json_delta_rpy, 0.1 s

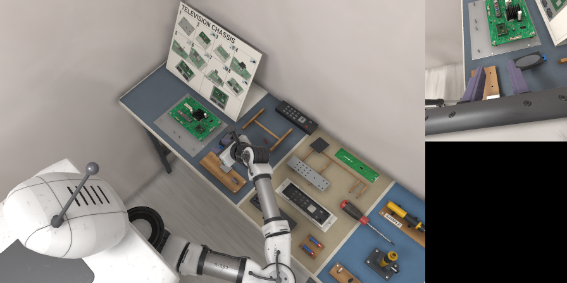R 637 126 93, 1 76 -64, 100 -1 0, 37. Base. Camera 245 -395 1282, 28 41 -87, 70 -71 -10

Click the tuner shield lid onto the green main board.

{"arm": {"position": {"x": -5.9, "y": -11.5, "z": -7.6}}}
